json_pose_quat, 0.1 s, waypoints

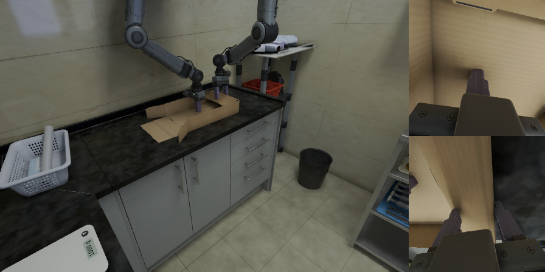R 201 -53 871, -29 -3 -96, 64 -75 -16, 60. L 140 87 815, 0 0 -100, -76 -65 0, 0. Base. Camera -1046 -55 1338, 86 8 -51, 6 -100 -6
{"right": {"position": [0.201, -0.053, 0.871], "rotation": [0.035, -0.924, -0.353, 0.141], "gripper": 0.060}, "left": {"position": [0.140, 0.087, 0.815], "rotation": [0.001, -0.908, 0.420, -0.001], "gripper": 0.000}, "base": [0.000, 0.000, 0.000]}

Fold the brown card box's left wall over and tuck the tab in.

{"right": {"position": [0.200, -0.054, 0.870], "rotation": [0.033, -0.925, -0.352, 0.141]}, "left": {"position": [0.137, 0.088, 0.807], "rotation": [0.000, -0.908, 0.419, -0.001]}}
